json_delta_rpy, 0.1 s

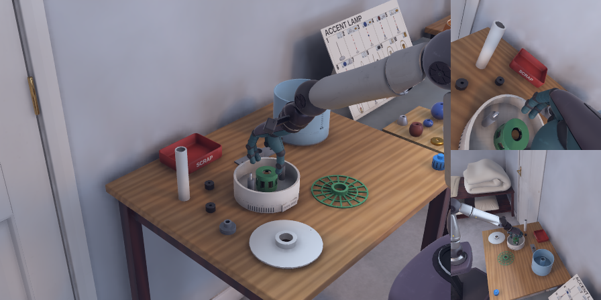R 550 63 92, 0 0 -100, 100 -1 0, 60, tips 15 10 124, 24 85 125, 6 84 125, -10 40 66, -22 39 59. Base. Camera -273 967 867, 63 -59 -52, -69 -72 -2

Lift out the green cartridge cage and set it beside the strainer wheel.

{"arm": {"position": {"x": 0.0, "y": 0.0, "z": -6.5}, "grip": 0.54, "thumb": {"thumb_x": 0.0, "thumb_y": 4.5, "thumb_z": 0.0}, "index": {"index_x": 0.0, "index_y": -3.1, "index_z": 0.0}, "middle": {"middle_x": 0.0, "middle_y": -3.0, "middle_z": 0.0}}}
